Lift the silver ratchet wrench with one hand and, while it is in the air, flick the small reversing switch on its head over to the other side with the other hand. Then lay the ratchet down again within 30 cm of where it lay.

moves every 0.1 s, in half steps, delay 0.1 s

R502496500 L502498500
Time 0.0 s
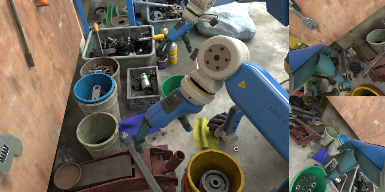C546 R521637436500600500406500467096t515488623i521606624m504606625e603608500 L504609322500600500594500533096t515512623i521394624m504394625e579588271

Lt507496501i500497499m500499500
Lt537473501i501491496m500491499
Lt558443487i503475486m500478495
Lt552417467i505469479m500461482
L500496498t513410453i505469475m500464479
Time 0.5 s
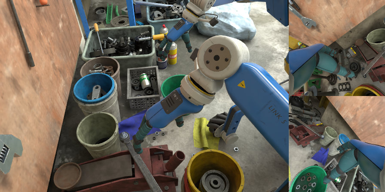C546 R521637436500600500406500467096t515488623i521606624m504606625e603608500 L504609322500600500594500533076t573463614i524373613m504372620e579588271

Lt487435462i503482483m500480487
Li501497496m500492493
Lt488490495i498505505m500501500
Lt494505505i493528522m500522513
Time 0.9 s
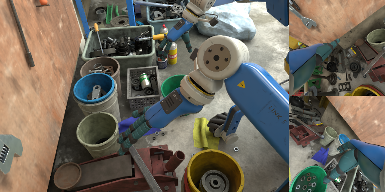C546 R521637436500600500406500467096t515488623i521606624m504606625e603608500 L503609322500600500594500533031t562400576i526358599m504350606e579588271

Lt491521512i491559528m500575515
Lt482535511i493581520m502599480
Lt470544501i497565507m502578458
Lt471538494m503536459
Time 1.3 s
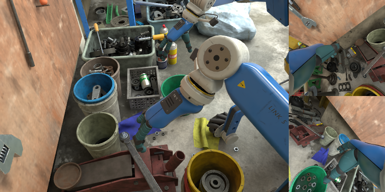C546 R521637436500600500406500467096t515488623i521606624m504606625e603608500 L503609322500600500594500533000t547423588i517425629m504439609e579588271

Lt481524494i500513498
Lt490512498i500505499m500502493
Lt496505498i500505499m500501494
Lt497503498m500500495
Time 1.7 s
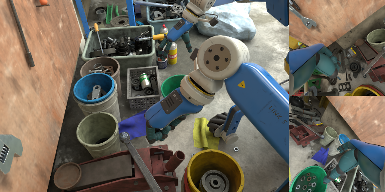C546 R521637436500600500406500467096t515488623i521606624m504606625e603608500 L503609322500600500594500533000t523454582i517449626m506456577e579588271

Ri501500500 Li500503499
Ri502500500m501500500
Rm502500500
Rm502500500
hold
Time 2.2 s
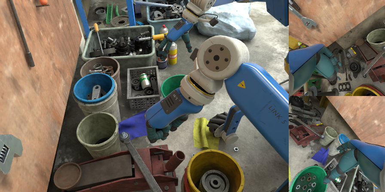C546 R521637436500600500406500467096t515488623i523606624m506606625e603608500 L503609322500600500594500533000t521456580i517452625m506456574e579588271

Ri501500500
hold
R500498498t500501500i501499500m500499500
R488508477500498500500t500511501i500485501m500488500
R468526444500496500500t500512501i500485501
R454536421500494502500t500515501i500487500m500488500
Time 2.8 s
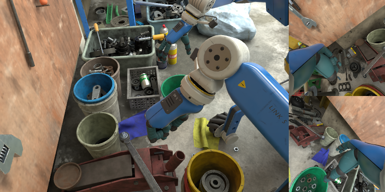C546 R518640430500600500406500465084t515496624i524593626m506597625e597608498 L504609322500600500594500533000t521456580i517452625m506456574e579588271

R453538415500494502500t500513500i500489500m500488500
R453538415500494502500t500513500i500488500m500488500
R453540415500494500500t500513500i500488500m500488500
R451540414500494500500t500505500i500495500m500489500
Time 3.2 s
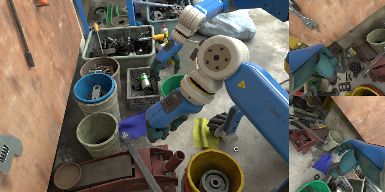C546 R506650411501600501408501461052t515513624i524578625m506582625e578615489 L503609322500600500594500533000t521456580i517452625m506456574e579588271

R453538415500494502500t500503500i500497500m500495500
R453540413500494502500t500502500m500496500
R453540413498494502500t500499500m500499500
R453540415498492502500t500507499i500496499m500495499
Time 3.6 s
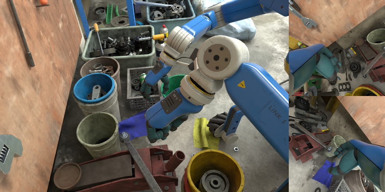C546 R497658395500600500410500457047t515515624i524577625m506577625e565624473 L503609322500600500594500533000t521456580i517452625m506456574e579588271

R453540415500492502500t500501500i500499500m500499500
R453540415500494500500t500507499i500496500m500497499
R451540414500494500500t500499500i500502500m500502500
R453542415498494502500i500501500
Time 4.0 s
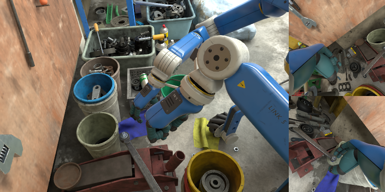C546 R486667377501600501412501453040t515519624i524574625m506575625e555629456 L503609322500600500594500533000t521456580i517452625m506456574e579588271

R454546419500494502500
R461556430500496502500
R470562445
R480562464498498502500
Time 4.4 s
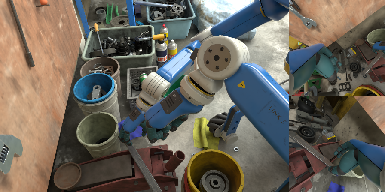C546 R477681361500600501413500450044t515517624i524576625m506577625e550631440 L503609322500600500594500533000t521456580i517452625m506456574e579588271

R488550479
R493540489
R497528492
R496516496
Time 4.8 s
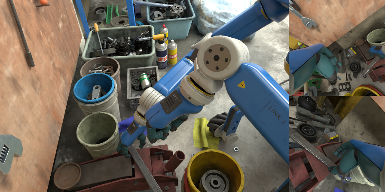C546 R475689359500600500414500449044t515517624i524576625m506577625e551633434 L503609322500600500594500533000t521456580i517452625m506456574e579588271

hold
hold
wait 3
R502494500
hold
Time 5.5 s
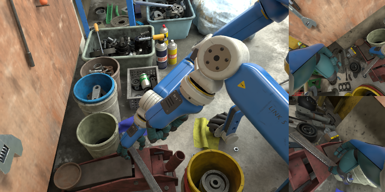C546 R475690359500600500414500449044t515517624i524576625m506577625e551633434 L503609322500600500594500533000t521456580i517452625m506456574e579588271

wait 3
R502500500
R504504500
R506506501
R506506501
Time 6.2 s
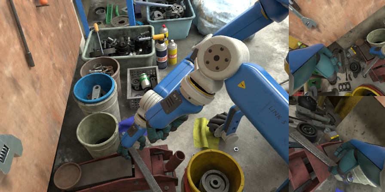C546 R476690359499600500414500449044t515517624i524576625m506577625e551634434 L503609322500600500594500533000t521456580i517452625m506456574e579588271

R506506501500500498500
R504506502
R504506502
R504506500
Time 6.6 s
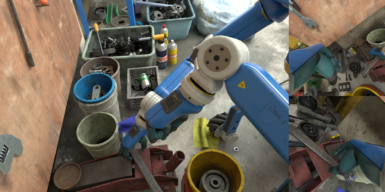C546 R477692359500600500414500449044t515517624i524576625m506577625e552634434 L503609322500600500594500533000t521456580i517452625m506456574e579588271

R502506500
R500506500
R500506500
R500504500
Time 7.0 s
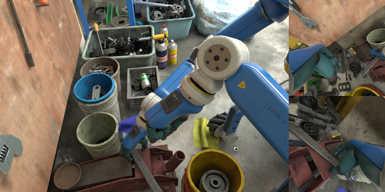C546 R477694359501600500414501449044t515517624i524576625m506577625e552635433 L503609322500600500594500533000t521456580i517452625m506456574e579588271

R500502500
R502502500
R502502500
R500504500
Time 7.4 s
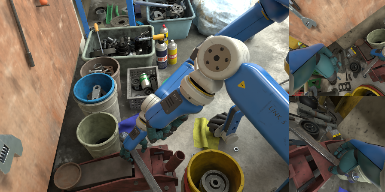C546 R477695359500600500414500449044t515517624i524576625m506577625e553635433 L503609322500600500594500533000t521456580i517452625m506456574e579588271

R500504500
R500502500
R500502500
R500504498
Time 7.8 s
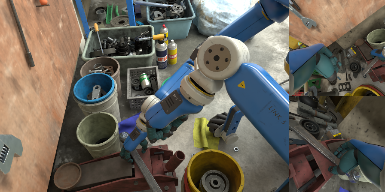C546 R477697359501600500414500449044t515517624i524576625m506577625e553635433 L503609322500600500594500533000t521456580i517452625m506456574e579588271

R500498500
hold
hold
hold
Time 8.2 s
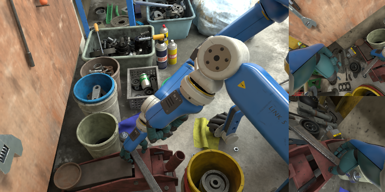C546 R477697359501600500414501449044t515517625i524576625m506577625e553635433 L504609322500600500594500533000t521456580i517452625m506456574e579588271

Rt500501501
hold
R502498500t500503500i500498500m500498500
Rt500506500i500495500m500496500
hold
Rt500505500i500495500m500496500
Rt500505499i500499500m500496500
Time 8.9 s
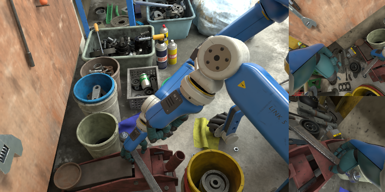C546 R477697359501600500414501449036t515521625i524572625m506572625e553635433 L504609322500600500594500533000t521456580i517452625m506456574e579588271

Rt500505499i500501500m500496500
Rt500505500i500501500m500501500
hold
Rt500503500
Rt500505500
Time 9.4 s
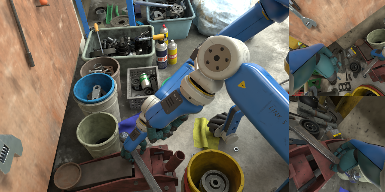C546 R477697359501600500414501449032t515526624i524573625m506573625e553635433 L504609322500600500594500533000t521456580i517452625m506456574e579588271

hold
Rt500505500
Rt500505500
Rt500505500
Rt500505500
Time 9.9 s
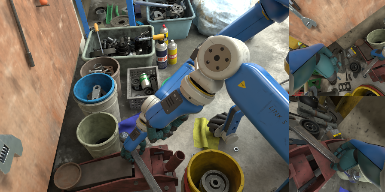C546 R477696359501600500414501449027t515531625i524573625m506573625e553635433 L504609322500600500594500533000t521456580i517452625m506456574e579588271

Rt500506499
R500500500t500503499i500499500m500499500
Rt502516494i499492498m500493498
Rt503528489i498486497m500487496
Rt504534484i498483495m500484494
hold
R500488500500504502500 L508498501508500503500
R502472500500508502500t504532485i498484496 L516498502517498508500
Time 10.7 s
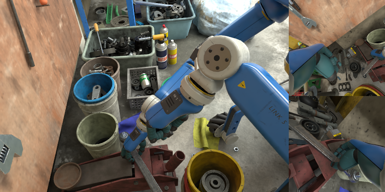C546 R477697359501600500413501450022t515534624i524571625m507571625e553636433 L504609322500600502594500533000t521456580i517452625m506456574e580589270

R506454501500518500500 L530496503525498513500
R510440503500528500500 L541494508527498513500
R511428507494532499500 L551498513527498511500
R511416507488530499500 L557500516527498511500
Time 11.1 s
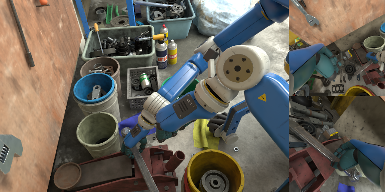C546 R479689360501600500407501464022t515534624i524571625m507571625e554637434 L510609324492598518594501534000t521456580i517452625m506456574e587597264

R505406507478522498500 L557498516525498511500
R504400502468512497500 L555498516525498511500
R502396504464508496500 L547498513527498511500
R502396502462506496500 L537500508527498513500
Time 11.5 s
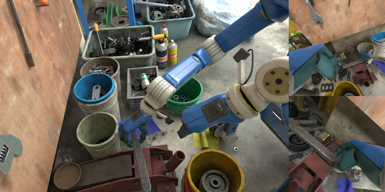C546 R480670360502598481403498477022t515534624i524571625m507571625e556637440 L521609328484592536593502536000t521456580i517452625m506456574e597606259

R504404502462504496500 L526500503527498513500
R506418505464504496500e510500523 L512500499525498511500
R510430505464506496500e514506522 L504500498527498511500
R514438505462506494500 L502500498527498513500
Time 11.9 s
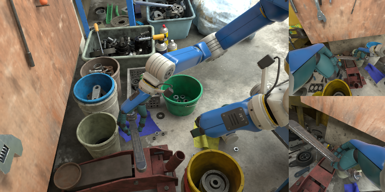C546 R481652360503590456402495482022t515534624i524571625m507571625e558637444 L525609329476582552592502538000t521456580i517452625m506456574e607615258

R514444505462506496500 L502502496525498513500e544536499
R513444507462506496500 L500502498525498513500
R514444505462504496500 L492506503527498511500
R514444505462504496500 L479512508527498511500
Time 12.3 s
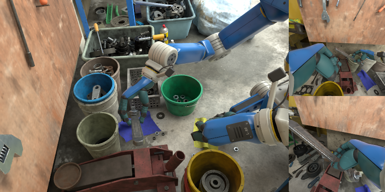C546 R484640360504574433401494488022t515534624i524571625m507571625e564641447 L524609329469568566592503540000t521456580i517452625m506456574e615623259

R516446506464506496500 L467518513527498513500
R516446506464506496500 L458522518525498513500
R516446504462506496500 L449526523525498513500
R516446504462506496500 L441530526527498513500
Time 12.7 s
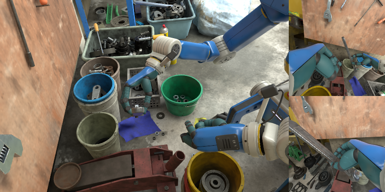C546 R486629361503554416400494493022t514534624i523571625m507571625e570645446 L516613333463552577591502542000t521456580i517452625m506456574e617633266

R516446504462506496500 L437532528527498513500
R514446503462506496500 L437532528527498513500
R514446503462506496500 L439530528527496513500
R516448502464504496500 L441528526525496511500
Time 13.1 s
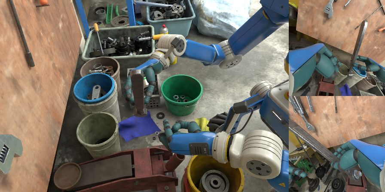C546 R489617361500528404400496499022t514534624i523571625m507571625e576650442 L503620339459532585590502543000t521456580i517452625m506456574e614640278

R514454501468504497500 L447526523525496513500
R512464499476504498500 L456522520527498513500
R510468499480502498500 L466518515527498513500
R508470501482502498500 L477510510525498511500
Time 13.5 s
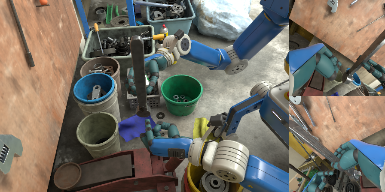C546 R492609361497508400400499503022t514534624i523571625m507571625e580652437 L492625344456512589590501545000t521456580i517452625m506456574e610642285

R506478501486502499500 L489506507519498508500
L498500502
hold
R502494500500500502500
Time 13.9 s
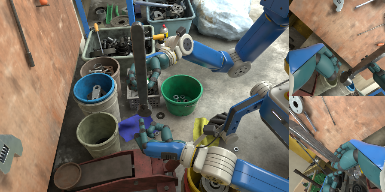C546 R492606361496500400400500504022t514534624i523571625m507571625e582653436 L489626345455500589589500545000t521456580i517452625m506456574e610643287

hold
Rt506531486m499484494
hold
L502494500
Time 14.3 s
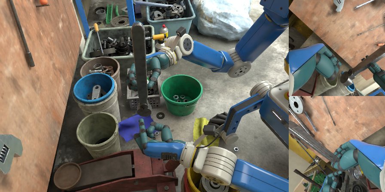C546 R492606361496500400400500504022t514534624i523571625m506571625e582653436 L489626345454500589589500546000t521456580i517452625m506456574e610643287

R504494498 L502492500
hold
L502494500
hold
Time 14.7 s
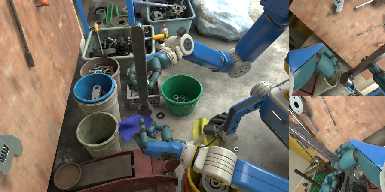C546 R493605361496500400400500504022t514534624i523571625m506571625e582653436 L489626345454500589589500546000t521456580i517452625m506456574e610643287

hold
L495492514
L489486527
L484484535
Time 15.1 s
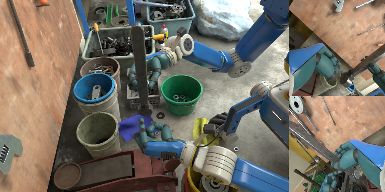C546 R493606361496500400400500504022t514534624i523571625m506571625e582653436 L488625348455500589589500545000t521456580i517452625m506456574e608643290

L485486533
L493490529
L501492526
L506494517
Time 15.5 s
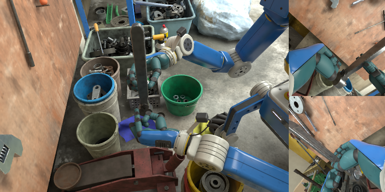C546 R493606361496500400400500504022t514534624i523571625m506571625e582653436 L486623353455500589589500545000t521456580i517452625m506456574e606645297

L509496509
L514496503
Rt507531486m499484494 L516496502
L518494502i500501500
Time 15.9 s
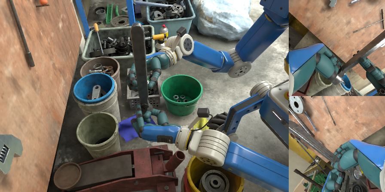C546 R493605361496500400400500504022t514534624i523571625m506571625e582653436 L488623355454500589589500546000t521456580i517451625m506456574e608646298

L518496502
L518496502
L518494502
Rt503531486i499483495m500487495 L518496502
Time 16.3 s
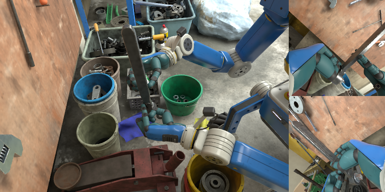C546 R493606361496500400400500504022t517533624i523571625m505570624e582653436 L492623356454500589589500546000t521456580i517452624m506456574e611648299

L516494502
L510490501
L504488500
L498486500
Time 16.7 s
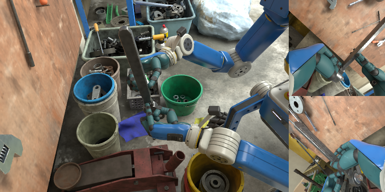C546 R493606361496500400400500504022t517533624i523571625m505569624e582653436 L494622356454500589589500546000t521456580i517452625m506456574e612649300

L494484497
Rt501531486 L492484495
L489486489
L486490476
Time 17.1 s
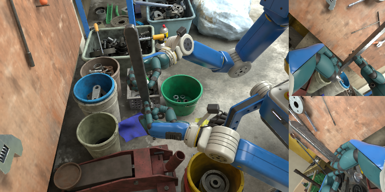C546 R493605361496500400400500504022t515534624i523571625m505570624e582653436 L492620355455500589589500545000t521456580i517453624m506456574e610648299

L486500464
L488524457i500499500e498478445
Rt507530487m500484495 L490542457e502476442
L495532467e502484460
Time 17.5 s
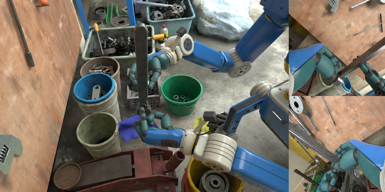C546 R493605361496500400400500504022t512534624i523570625m505572624e582653436 L489623348455500589589500545000t521456580i518454624m506456574e609643289

Li500498501e500494484
Li500498501
hold
R500496500 L502496500i499498501
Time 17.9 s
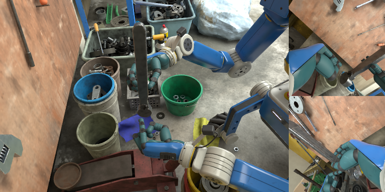C546 R493606361496500400400500504022t513534624i523570625m505571625e582653436 L489626345455500589589500545000t521456580i518453624m506456574e609643287

R498504500508498501500 L510496497
R498512500514498501500 L521494492
R498516500518498504500 L538490486
R496518500520498504500 L552488481
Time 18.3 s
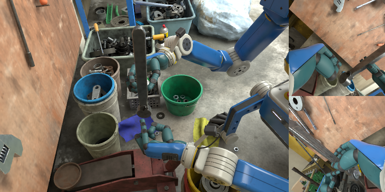C546 R492609361497509400400499502022t513534624i523570625m505571625e580652438 L493626343454500589589500546000t521456580i517453624m506456574e613644286

R492526499524496502500 L565488475
R490534501532496503500t507531486m500484494 L575486472
R490540501536494506500 L581484470
R492540499536494506500 L586484469
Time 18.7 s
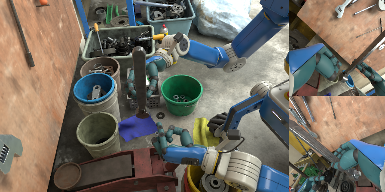C546 R490616361500526404400497499022t513534624i523570625m505571625e576649443 L505624338454500589589500546000t521456580i517453624m506456574e627647282

R490540499536496504500 L583484470
R490538499536496504500 L579484472e574488463
R490540499536494506500 L569486475e566484465
R490542499534494505500 L561488478e557484470
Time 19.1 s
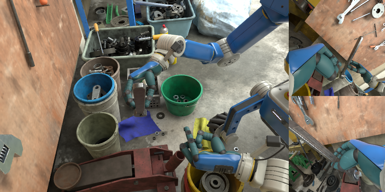C546 R488629361502553415400494494022t514534624i524570625m505571625e570645447 L524621331454500589589500546000t521456580i517453624m506456574e643646275

R490540497536494504500 L544490484e542486478
R490540497536496504500 L529492489e528488485
R490538497536496506500 L515494495e513492489
R490542499536494506500 L506496499e503498494
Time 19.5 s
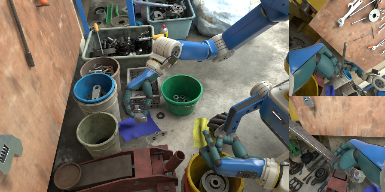C546 R486638361504571430401494489022t514534624i524570625m505571625e565641447 L530620328454500589589500546000t521456580i517453624m506456574e650644272

R490540499534494505500 Le498500498
R490542497534496503500
R492544495536496504500
R492546497536494506500
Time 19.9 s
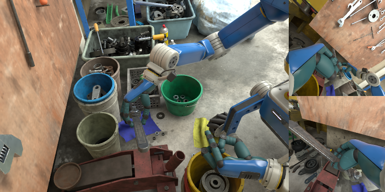C546 R483651361504588453402496483022t515533624i524571625m505571625e559638445 L531620328454500589589500546000t521456580i517453624m506456574e650644272

R494558499536494506500
R496572500536496504500
R498580498534496503500
R500584498534494505500
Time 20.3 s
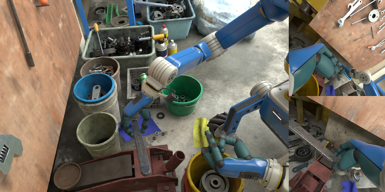C546 R482664361503597475402498479022t515533624i524571625m506571625e557637441 L531620328454500589589500546000t521456580i517453624m506456574e650644272

R500584500534494505500
R500580500530496505500
R500572500520498504500
R502560500510498501500
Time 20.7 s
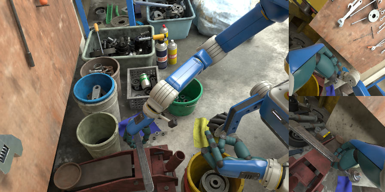C546 R482684362501600497403500475022t515533624i524571625m506570625e557639436 L531620328454500589589500546000t521456580i517453624m506456574e650644272

R502544500
R500534500
R500524500500500502500
R502518500
